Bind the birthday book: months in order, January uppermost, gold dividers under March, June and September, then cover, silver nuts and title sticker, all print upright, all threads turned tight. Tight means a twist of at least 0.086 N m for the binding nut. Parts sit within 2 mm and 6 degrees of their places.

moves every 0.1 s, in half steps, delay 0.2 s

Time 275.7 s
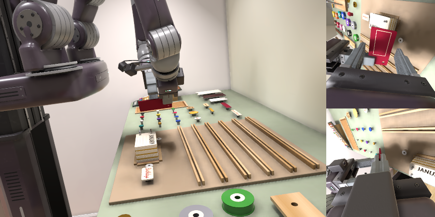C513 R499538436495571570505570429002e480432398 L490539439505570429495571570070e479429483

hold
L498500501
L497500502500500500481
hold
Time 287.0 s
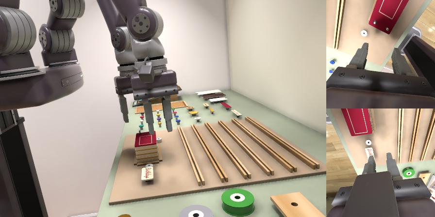C513 R494546389500600500599500513029e456430396 L478549437499600500407499464057e452430457

R494506556500464500500 L564498587502470499500
R492506557500462500500 L563498585502470499500
R492506557500462500500 L554496574502474499500
R493504559502464499500 L540496557502482499500
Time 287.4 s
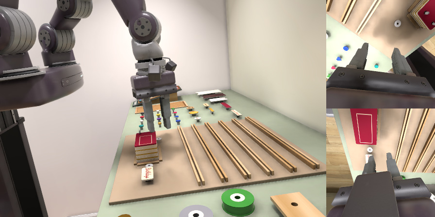C513 R493547398500600500594500534029e457430401 L492549456499600500418499443057e461431470

R492504557502462499500 L525498534502488499500
R492506557500462500500 L511498514
R492506557500462500500 L502498506
R492506557502462499500
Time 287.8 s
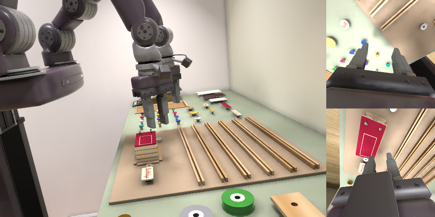C513 R491549412500600500578500562029e457431410 L502549469499600500428499431057e466433479

R493506559502462499500
R495506558500464500500
R495504555500464500500
R493506552503466500500
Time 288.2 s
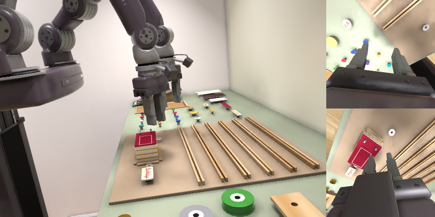C513 R490550423500600499560500580029e457432416 L502549469499600500428500431057e466433479

R494514541503474500500
R497524525500484500500
R497538512500492500500
R498546504
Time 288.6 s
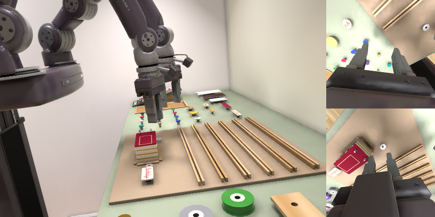C513 R489553434500600500538500592029e457434422 L502549469500600500428500431057e466433479

R498538501502500499500
R497526500
R497512500
hold
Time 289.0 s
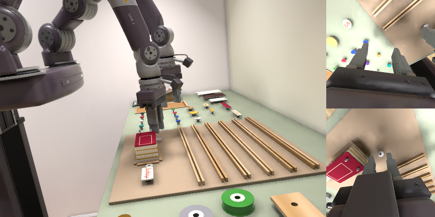C513 R489562436500600500535500594029e462442425 L502549469500600500428500431057e466433479

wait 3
R500498500
L499498498
R499498498
hold
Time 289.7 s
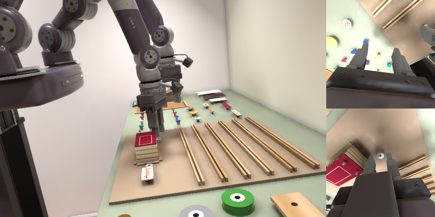C513 R489563436500600500535500594029e462442425 L502549469500600500428500431057e466433479

hold
hold
R498502501500510500500
R498508501500520500500
R500514500500520500500
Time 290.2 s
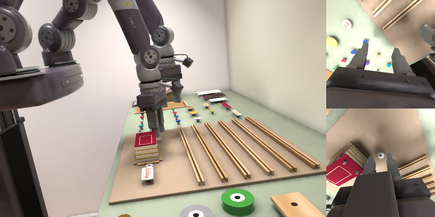C513 R489563435500600500535500594029e462442425 L502549469500600500428500431057e466433479

R497518500500516500500
R497518500500510500500
R497514500
R497506500
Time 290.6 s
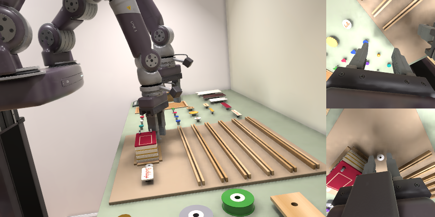C513 R489567435500600500548500588029e464445426 L502549469500600500428500431057e466433479

hold
R498500501502500499471
hold
hold
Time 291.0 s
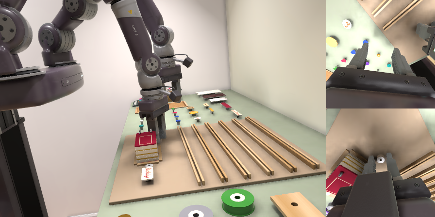C513 R489569435500600500549500587029e464446426 L502549469500600500428500431057e466433479

hold
hold
hold
R499482498
R499460498
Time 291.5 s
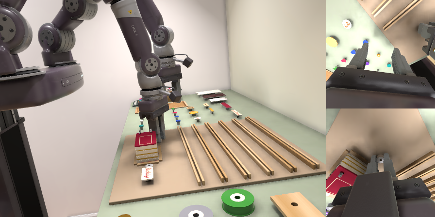C513 R489569436500600500549500587017e464446426 L502549469500600500428500431057e466433479

R498440501
R496428501
R495436497498496501500
R494452492498490501500
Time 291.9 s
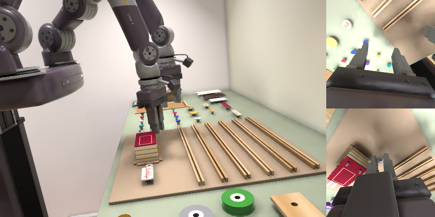C513 R489557435501600501549499587017e459437424 L502549469499600500428500431057e466433479

R490474485498480501500
R486492476498472501500
R482498468500466500500
R480498465500464500500
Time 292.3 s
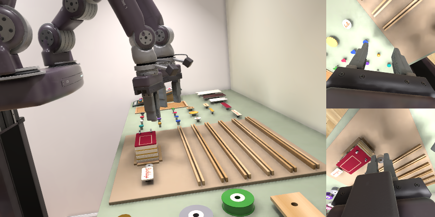C513 R487551433500600500539500592017e456432422 L502549469500600500428500431057e466433479

R479498468499464498500
R479500471497466500500
R485498478498474501500
R490498485500482500500
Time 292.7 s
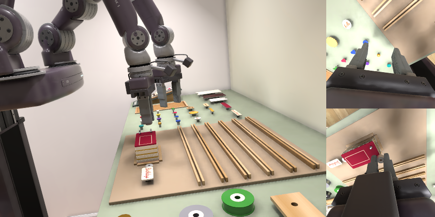C513 R483551425500600500509500600017e454430417 L502549469500600500428500431057e466433479

R495498491500490500500
hold
hold
hold
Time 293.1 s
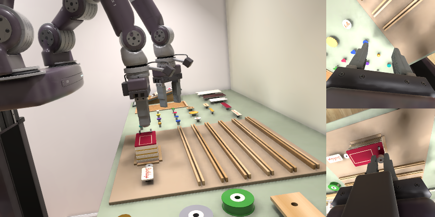C513 R482551422500600500500500600017e454429415 L502549469500600500428500431057e466433479

hold
R504502502
R508504501
R511504501
R511506501499502498500
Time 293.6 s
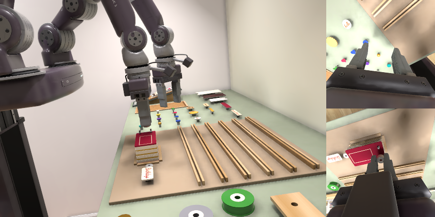C513 R483551423500600500501500600017e454430416 L502549469500600500428500431057e466433479

R507508502
R501508502
R498510501
R497512500
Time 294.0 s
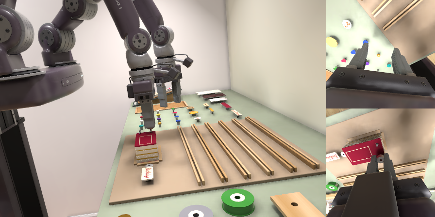C513 R485553423500600499501501600017e457432416 L502549469500600500428500431057e466433479

R498508501
R498502501
hold
hold
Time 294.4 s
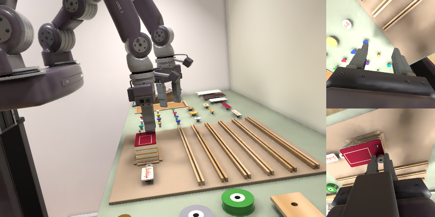C513 R485555423500600499501501600017e457433416 L502549469500600500428500431057e466433479

R498500501502516499500
R497500500502536499500
R498500501500564500500
R498500501500590500500e494506499 Le500500500
R498500501502600499500
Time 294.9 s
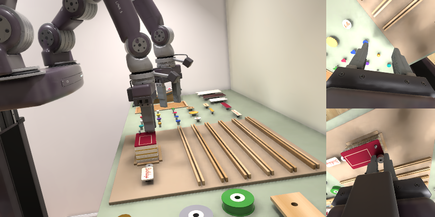C513 R485555423501600500514500599017e457433416 L502549469500600500428500431057e466433479

R498500501502602499500
R498500501502602499500
R498500501502602499500
R498500501503602500500
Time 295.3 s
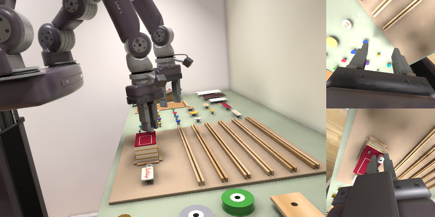C513 R485555423501600499577500564017e457434416 L502549469500600500428500431057e466433479

R498500501503602500500
R498500501502602499500
R498500501500602500500
R498500501502602499500
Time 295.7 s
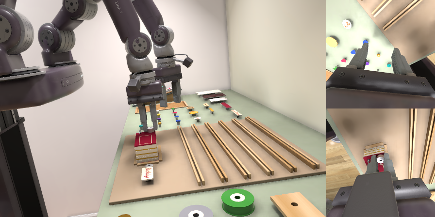C513 R485555423500600500600500491017e457434416 L502549469500600500428500431057e466433479

R498500501502602499500
R498500501502602499500
R498500501502602499500
R498500501503602500500
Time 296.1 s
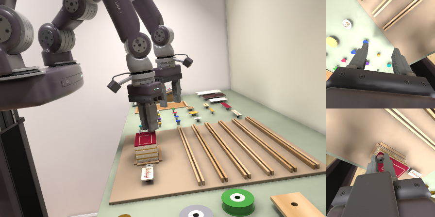C513 R485555423501600500564499424017e457434416 L502549469500600500428500431057e466433479

R498500501503602500500
R498500501502602499500
R498500501502602499500
R498500501502602499500
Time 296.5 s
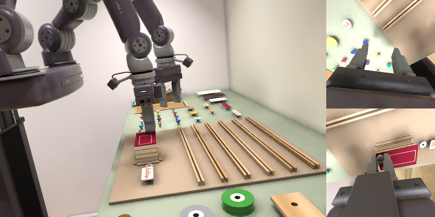C513 R485555423500600500492500400017e457434416 L502549469500600500428500431057e466433479

R498500501502602499500
R498500501502604499500
R498500501502604499500
R498500501503602498500
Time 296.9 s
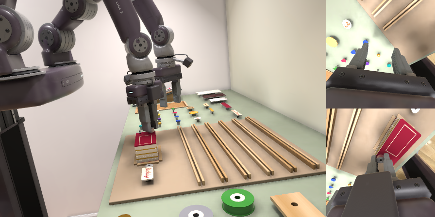C513 R485555423500600499424499435017e457434416 L502549469500600500428500431057e466433479

R498500501503602498500e493504495 Le500500500
R498500501502602499500
R497500500502602499500
R497500500502602499500
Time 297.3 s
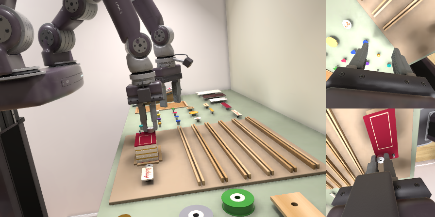C513 R485555423500600500400500508017e456434416 L502549469500600500428500431057e466433479

R498500501500598500500
R498500501500574500500
R497500500500548500510
R497500500500524500507
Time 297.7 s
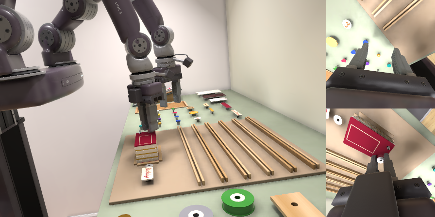C513 R485555423500600500434501575017e456434416 L502549469500600500428500431057e466433479

hold
hold
R498498501500496500500
R498496501500484500500
